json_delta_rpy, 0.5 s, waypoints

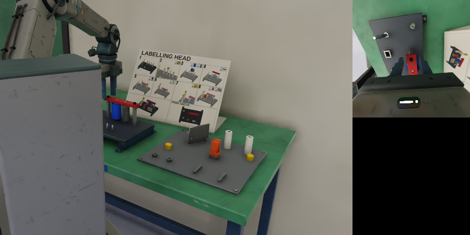R 505 -429 128, 0 0 -100, 33 -94 0, 42. Base. Camera -563 118 497, 72 -60 -36, -62 -78 5

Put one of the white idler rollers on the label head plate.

{"arm": {"position": {"x": -32.7, "y": -20.1, "z": 19.9}, "rotation": {"roll": 1.1, "pitch": -2.0, "yaw": 18.8}}, "base": {"forward": 0.1, "left": -0.1, "turn_left": 0.0}}
